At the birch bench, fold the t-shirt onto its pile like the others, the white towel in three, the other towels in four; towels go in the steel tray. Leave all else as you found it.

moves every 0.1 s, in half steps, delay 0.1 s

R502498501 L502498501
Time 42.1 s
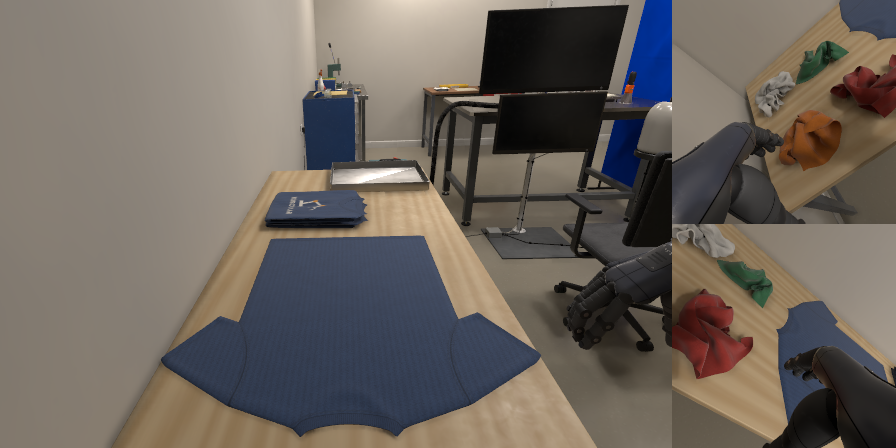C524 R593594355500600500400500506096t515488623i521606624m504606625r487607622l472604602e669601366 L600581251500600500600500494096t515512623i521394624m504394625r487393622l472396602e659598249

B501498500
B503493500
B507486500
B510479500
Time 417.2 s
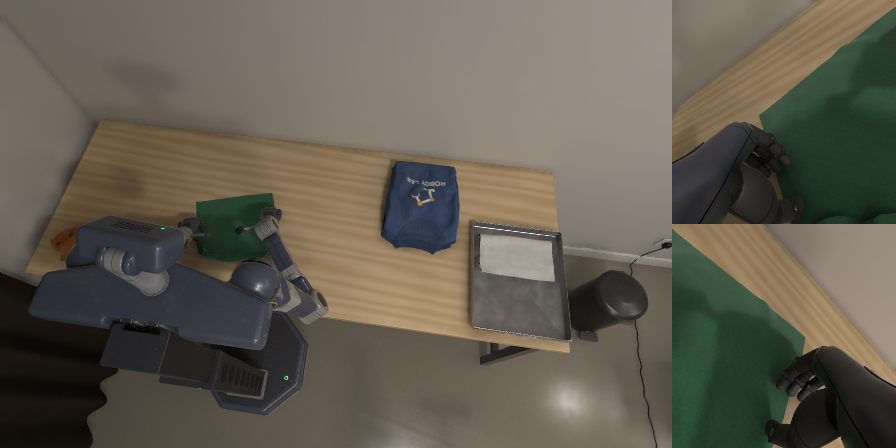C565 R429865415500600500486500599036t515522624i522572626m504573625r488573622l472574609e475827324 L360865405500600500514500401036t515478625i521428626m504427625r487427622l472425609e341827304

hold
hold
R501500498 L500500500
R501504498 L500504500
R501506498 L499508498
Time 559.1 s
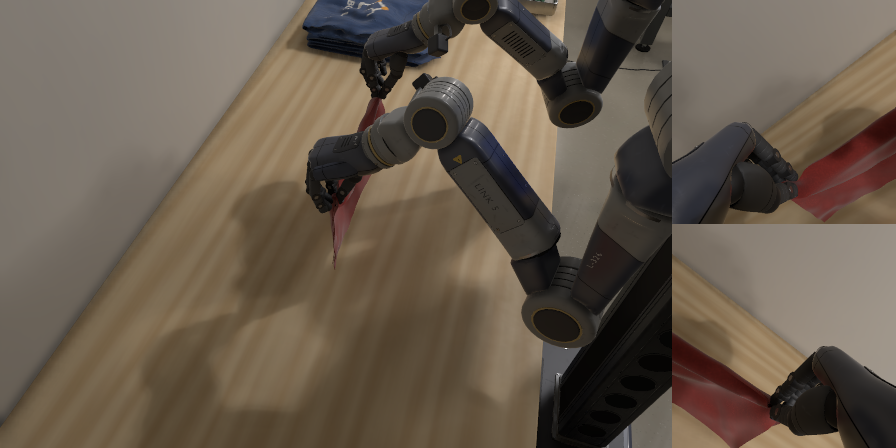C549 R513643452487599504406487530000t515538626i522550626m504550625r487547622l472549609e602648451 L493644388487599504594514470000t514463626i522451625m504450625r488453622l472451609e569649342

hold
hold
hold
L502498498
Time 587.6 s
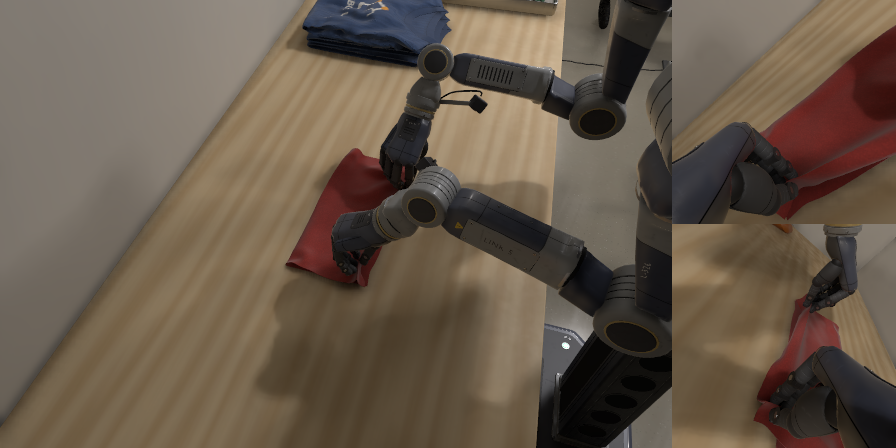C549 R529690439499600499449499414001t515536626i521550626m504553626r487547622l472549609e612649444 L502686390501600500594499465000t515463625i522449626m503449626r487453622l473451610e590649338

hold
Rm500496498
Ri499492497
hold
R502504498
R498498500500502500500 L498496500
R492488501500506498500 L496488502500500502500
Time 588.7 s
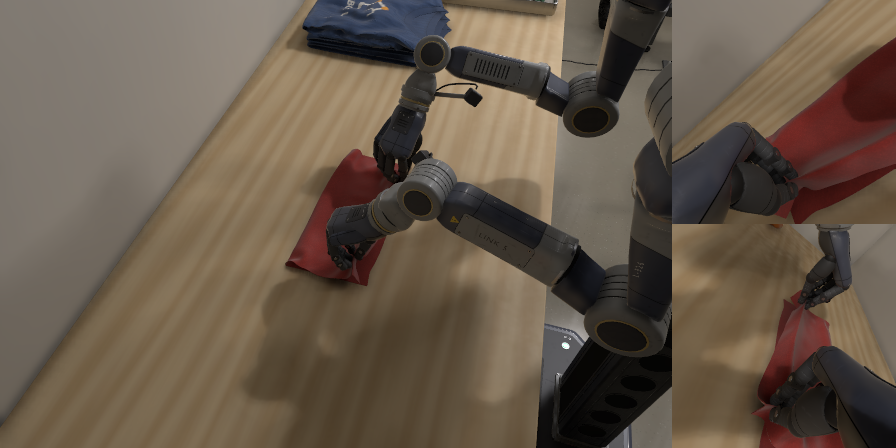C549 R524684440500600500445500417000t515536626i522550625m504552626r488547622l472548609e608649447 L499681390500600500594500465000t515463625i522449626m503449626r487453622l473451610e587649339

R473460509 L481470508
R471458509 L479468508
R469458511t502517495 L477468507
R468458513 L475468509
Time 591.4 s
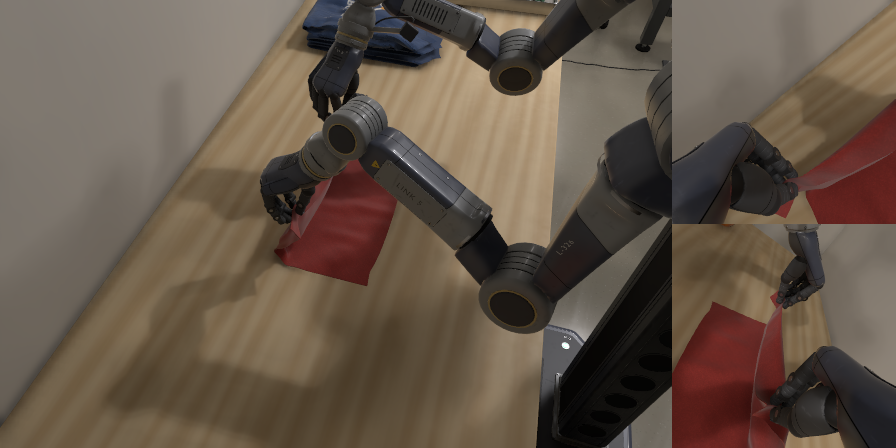C549 R492657451501600500437500422000t514537626i522550625m504552626r488547622l472548609e574635464 L472661399500600500594500467000t515463625i522449626m503449626r487453622l473451610e550643346

R450492518 L454494515
R452500517 L454500513
R456508515 L460508512
R464514514 L467514510
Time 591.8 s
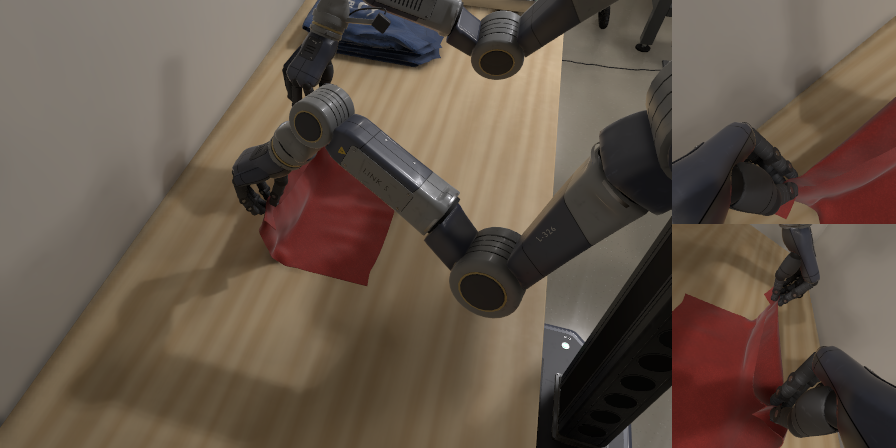C549 R481656456500600500436500423000t514537626i522550625m504552626r488547622l472548609e566628466 L462660403500600500594500467000t515463625i522449626m503449626r487453622l473451610e543639349

R473520509 L475520507
R481522506 L483522504
R492514503 L494512503
hold
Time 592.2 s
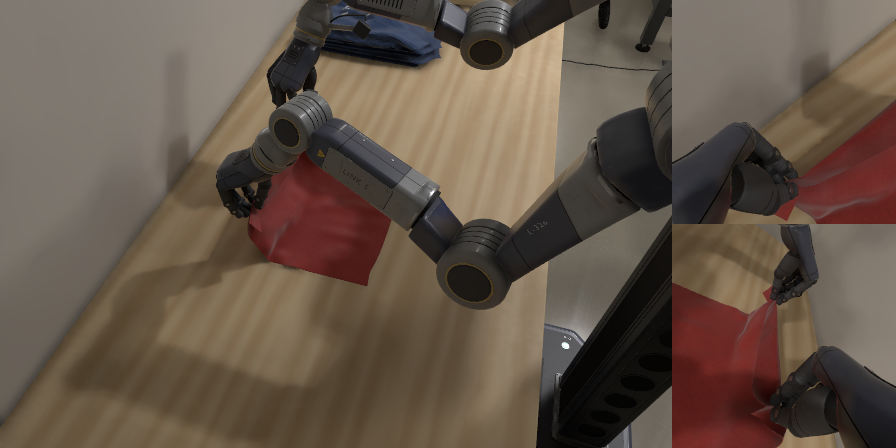C549 R475661458500600500436500423000t514537626i522550625m504552626r488547622l472548609e563625466 L456665404500600500594500467000t515463625i522449626m503449626r487453622l473451610e541638350

R502498498 L502500498
L502500498
hold
hold
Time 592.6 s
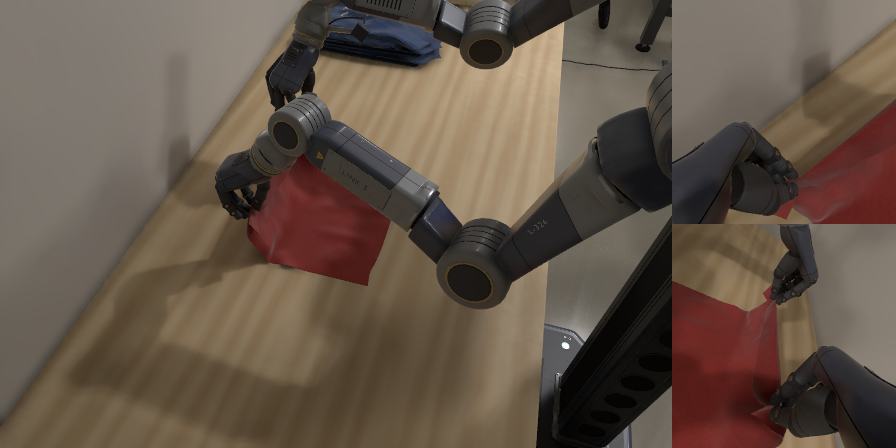C549 R475661458500600500436500423000t514537626i522550625m504552626r488547622l472548609e563625466 L456665404500600500594500467000t515463625i522449626m503449626r487453622l473451610e541638350

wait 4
R525496491500496500500 L523496491500498500500
R548496481498490500500 L544496485500496500500
R559496478498488500500 L552496482500494500500
R559498478500488498500 L552498482500494500500
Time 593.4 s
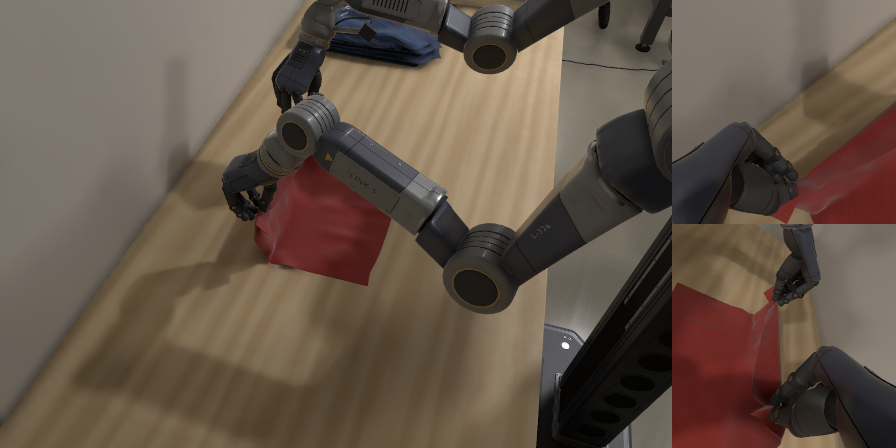C549 R481661455500600500440500420000t514537626i522550625m504552626r488547622l472548609e568630465 L462665402500600500595500469000t515463625i522449626m503449626r487453622l473451610e547641348

R555506480500492498500 L550506484
R552516482 L546514483
R550522482500498500500 L544520483
R550526482 L544522483
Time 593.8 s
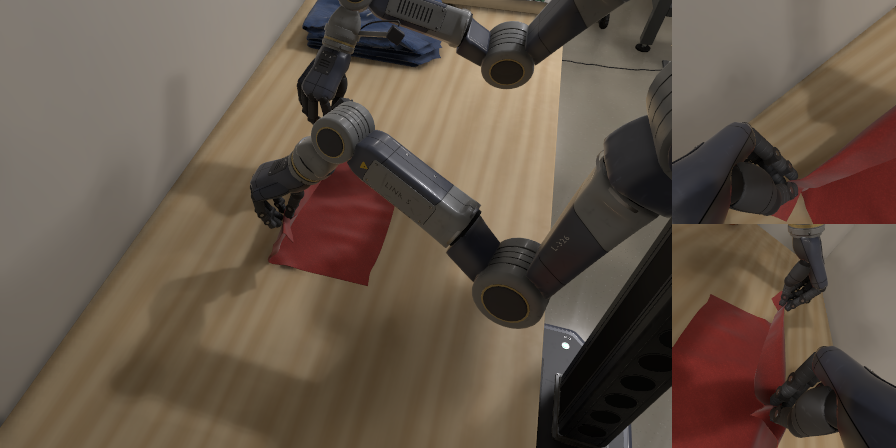C549 R493663451500600500443500418000t514537626i522550625m504552626r488547622l472548609e577637462 L473667399500600500596500471000t515463625i522449626m503449626r487453622l473451610e556646345

R548528483 L542524485
R546530485 L540524486
R542530485 L538526488
R538532486 L534528488
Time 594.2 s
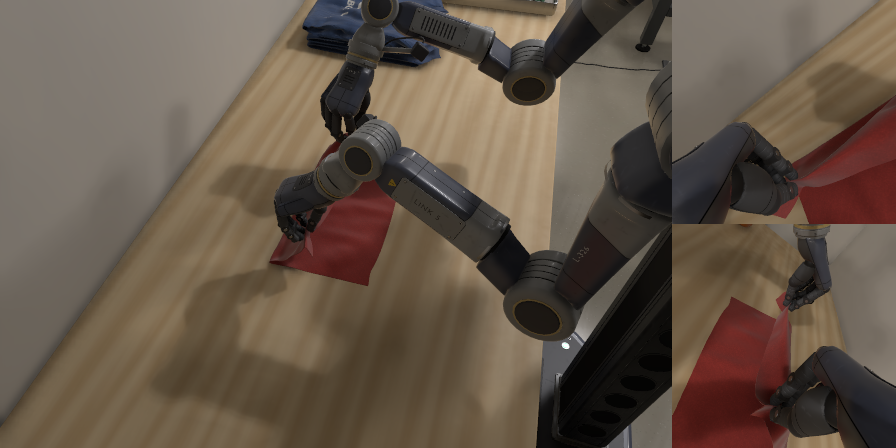C549 R503669448500600500444500417000t514537626i522550625m504552626r488547622l472548609e587643458 L482672396500600500596500471000t515463625i522449626m503449626r487453622l473451610e566648343

R534534488500500498500 L531528489
R534536488 L531530489
R534536488 L529530489
R531532489 L527526489
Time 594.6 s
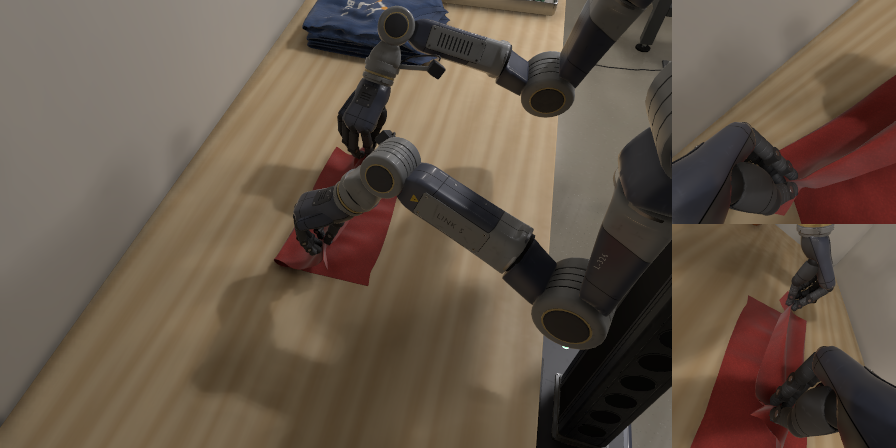C549 R510677445500600500444500417000t514537626i522550625m504552626r488547622l472548609e595646454 L488679394500600500596500471000t515462625i522449626m503449626r487453622l473451610e575649341

R521520492 L519516494
hold
hold
hold
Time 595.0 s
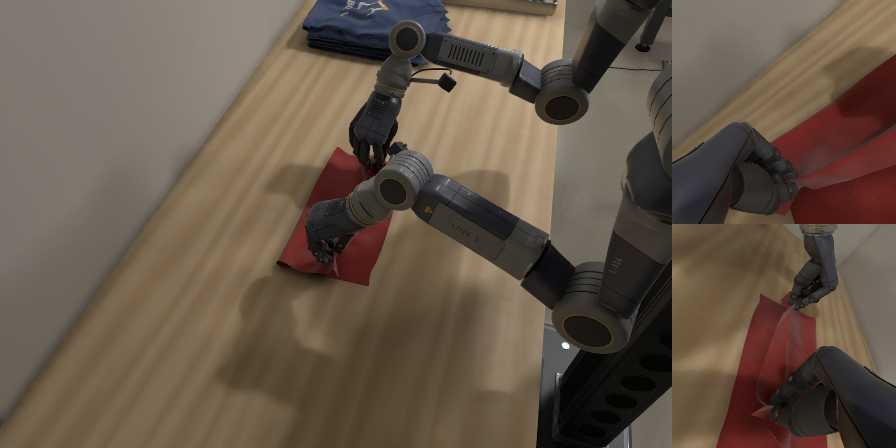C549 R514681444500600500444500417000t514537626i522550625m504552626r488547622l472548609e598647453 L491682393500600500596500471000t515462625i522449626m503449626r487453622l473451610e578649340

hold
L502498498
hold
hold
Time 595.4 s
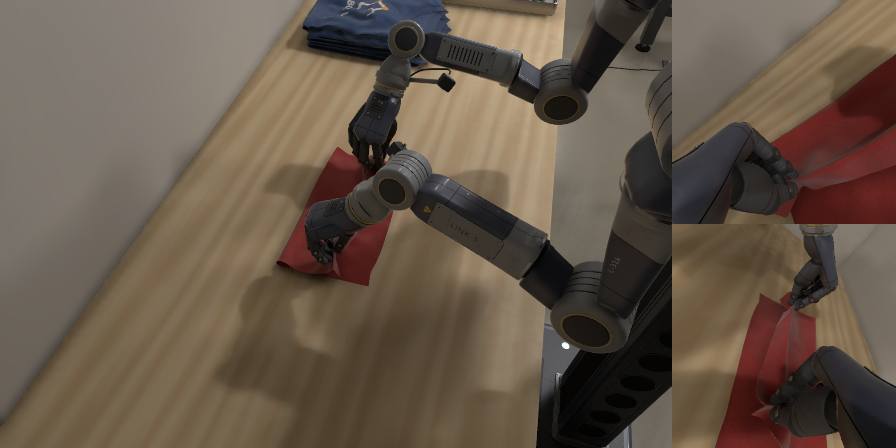C549 R514681444501600500444500417000t514537626i522550625m504552626r488547622l472548609e597647453 L491682393500600500596500471000t515462625i522449626m503449626r487453622l473451610e578649340

hold
hold
hold
hold
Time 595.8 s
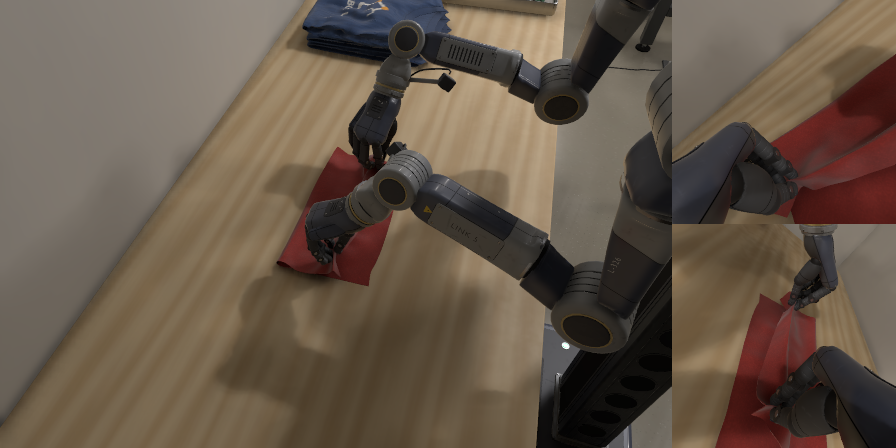C549 R514681444501600500444500417000t514537626i522550625m504552626r488547622l472548609e597647453 L491682393500600500596500471000t515462625i522449626m503449626r487453622l473451610e578649340

R502498500
hold
R510500499500498500500 L508500497497498490500
R519502496500496502500 L515500496492498479500
R521504494500496502500 L517500496491500477500
R521506496500496500500 L517500496493500477500
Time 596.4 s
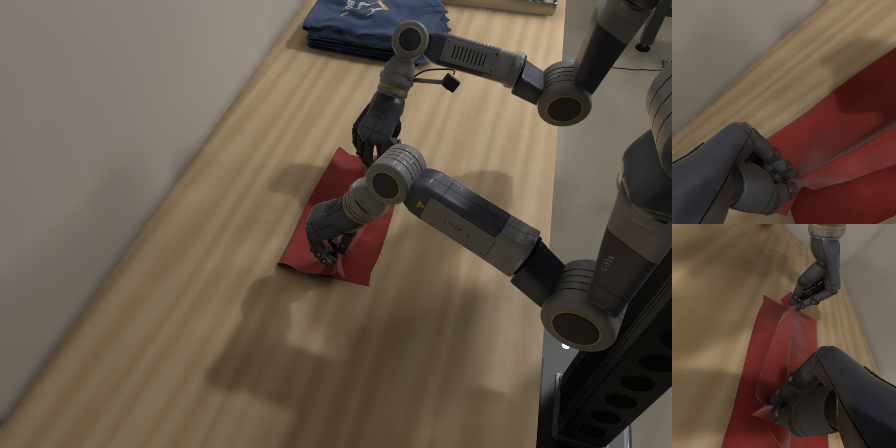C549 R516681444500600500446500416000t514537626i522550625m504552626r488547622l472548609e600648451 L494682392512599496595487472000t515462625i522449626m503449626r487453622l473451610e573649341

R519508496500494500500 L513504495493500477500
R514510498 L508508497494500479500
R508512499500496500500 L506510499496500483500
R506516499500496500500 L502512498496500485500
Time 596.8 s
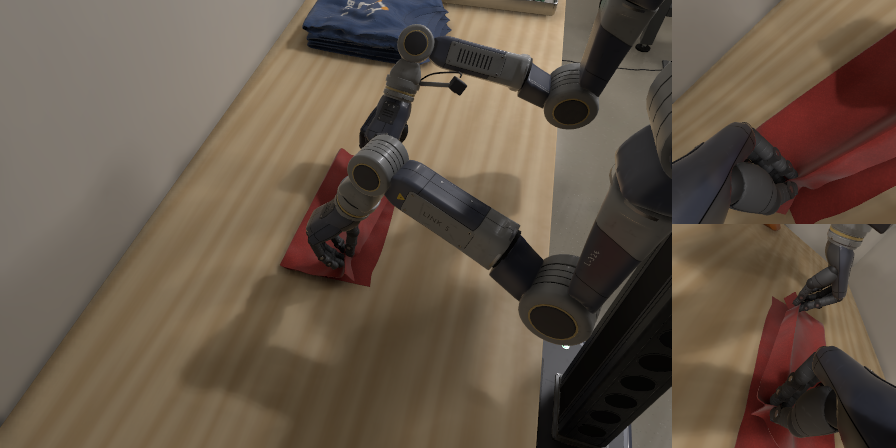C549 R519684443500600500449500414000t514537626i522550625m504552626r488547622l472548609e602648450 L496684391527596492592472473000t515462625i522448626m503449626r487453622l473451610e567648343

R504518498500496500500 L500514500496500485500
R504516498500496500500 L498514500495500487500
R502510500 L500508500497500492500
hold
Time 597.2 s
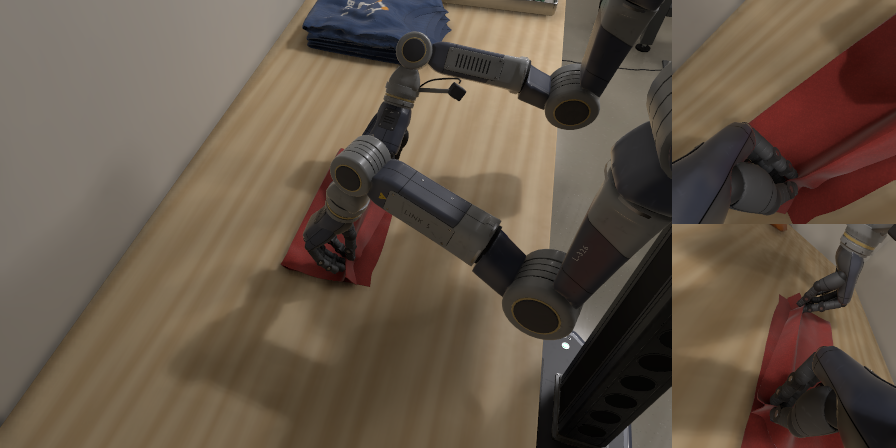C549 R519687443500600499451499413000t514537626i522550625m504552626r488547622l472548609e602648450 L496687391536593489589462474000t515462625i522448626m503449626r487453622l473451610e562647344

L502498498
hold
hold
hold
hold
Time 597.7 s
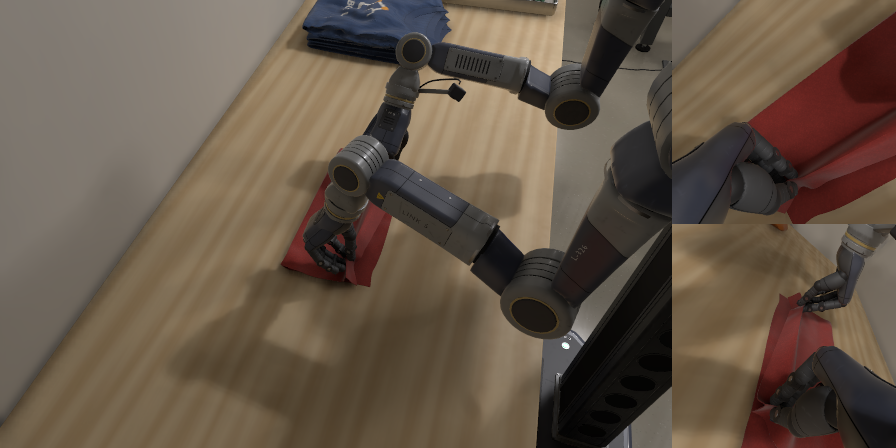C549 R519687443500600500451499413000t514537626i522550625m504552626r488547622l472548609e602648450 L496686391536593489589462474000t515462625i522448626m503449626r487453622l473451610e562647344

R504498502 Lt501487496
R506498505t501509497i499499500m500502500r499506501l498506501 Lt501492497i499503498m501499499r500495500l498496500
R505500507t501494499i500514501m500511500r499516501l498515502 L500496500502500502500t500504499i499492500m500490500r499483502l498487501
R505500509502502500500t501482499i500524500m500522500r500525500l500527500 Lt500513500i499487500m500483501r499482500l499481500
Rt500478500i500523500m500520500r500525500l501521499 Lt500516500i499485500m500487499r501487499
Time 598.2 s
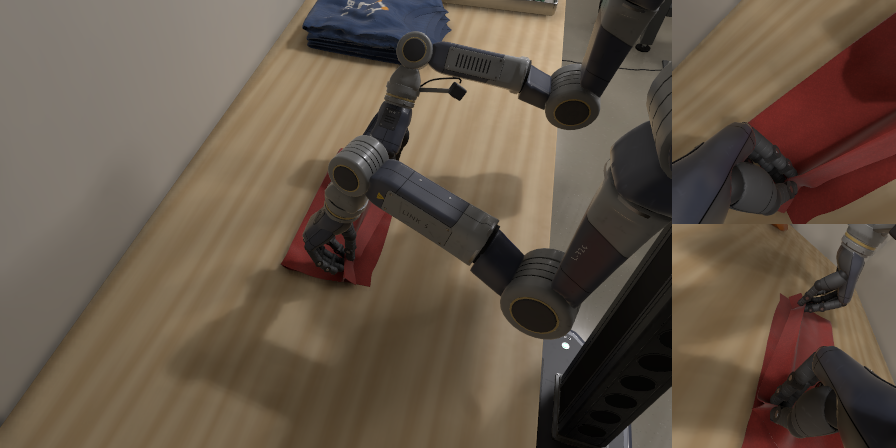C549 R520687445500600500451500413006t515536625i521555626m504559625r487557623l470558611e603648450 L496686391535593489589463474003t515462624i521445626m504444625r487443623l471443610e562647344

Rt500485500i499514499r501514499 L502498500500502500500t500512500i500488499m500490499r501493498l501492499
Ri499506499r501506499l501507499 Lt500505500i500494499m500496499r501494499l501494499
Lt500501500
Ri500502500m500501500l501503500 L502500498
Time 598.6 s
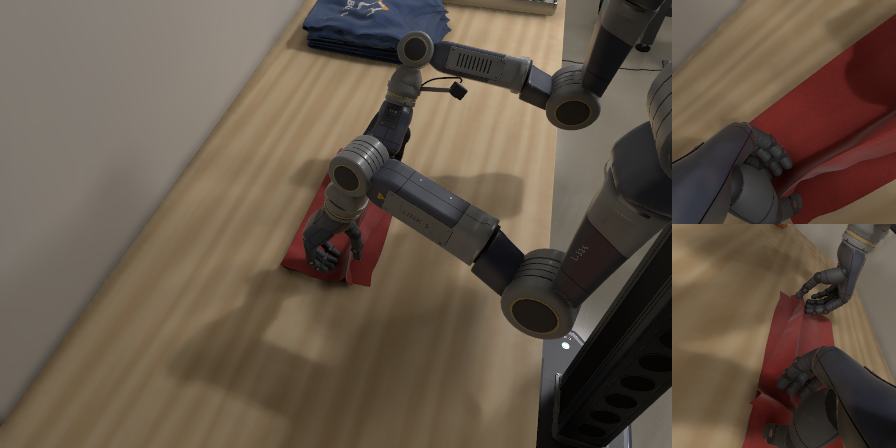C549 R520687445500600500450500413042t515518625i521575625m504576626r488576622l472577609e603648450 L496686391535593489589463473030t515476624i521431625m504431625r488432621l472430609e562647344

hold
hold
hold
R500486498 L500488502503504506500
R498474500 L500476502505508511500
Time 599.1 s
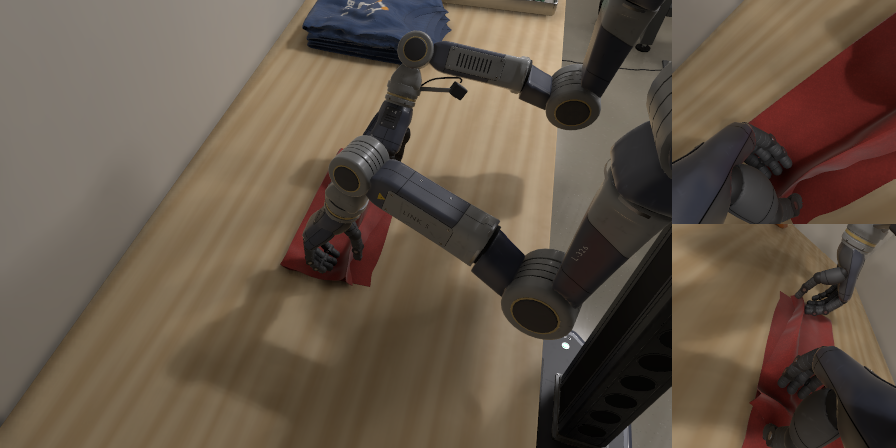C549 R520687445500600500450500413044t515517625i521576625m504576626r488577622l472579609e602648450 L496686391535593489589464472030t515476624i521431625m504431625r488430621l472428609e563647344

R498470500 L502472502505510513500
R498470498498500498500 L502472502504510515500
R498470498 L502472502506510515500
R498472500 L502476502505510513500
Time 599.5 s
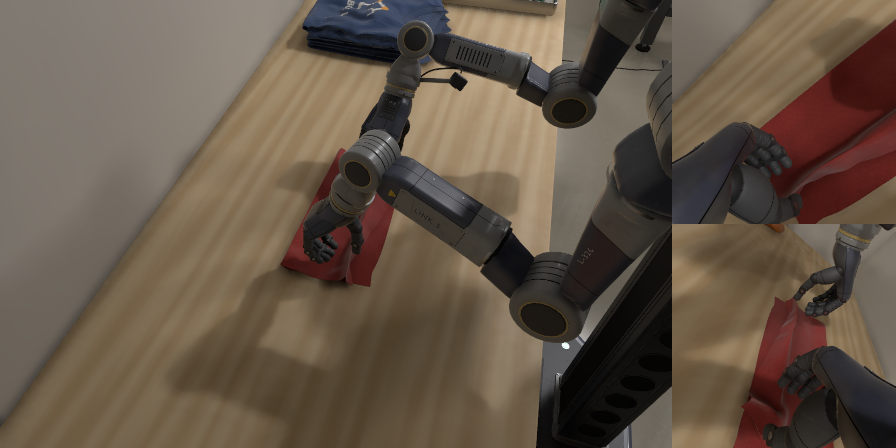C549 R519680445500600500450500413044t515517625i521576625m504576626r488577622l472579609e600648452 L495680392524597491590474465030t515476624i521431625m504431625r488430621l472428609e566648343

R500484500500498500500 L502486500503506508500
R500494500
hold
hold
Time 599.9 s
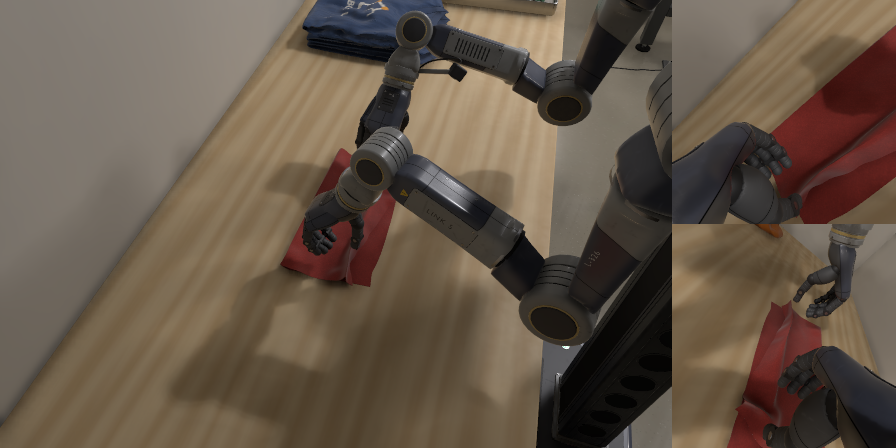C549 R519678445501600500451500413044t515517625i521576625m504576626r488577622l472579609e599647452 L495678392519598492590480461030t515476624i521431625m504431625r488430621l472428609e568648342

R488496499t500497500i500503500m500503500r500504500l500503500 L505496507502514500500t500504500i500495500m500495500r500496500l500496500
R476494497500498500500t500495500i500505500m500505500r500505500l500505500 L510494515504528502500t500512500i500488500m500488500r500488500l501490500
R470494495500496500500 L512492517504534504500
R470494495500496500500 L512494517504534504500
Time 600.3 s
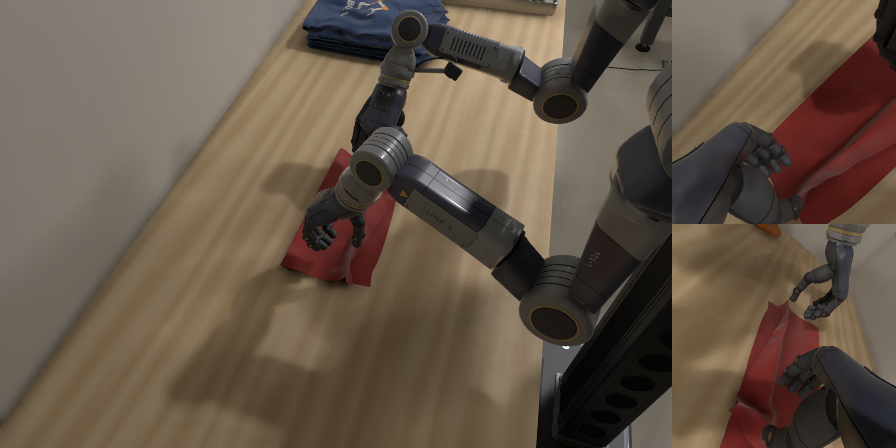C549 R515677445501600500452500412051t515514625i521580626m504580626r488580622l472582609e595646454 L496677395516598491584481449044t515483624i521423625m504423625r488423621l473421609e568649342

R470494497500496502500 L510494517506534505500l500496500
R472494497500496502500 L512494517506534505500
R472492495500496500500 L512494517504534502500
R472492495500496500500 L512494517504532502500
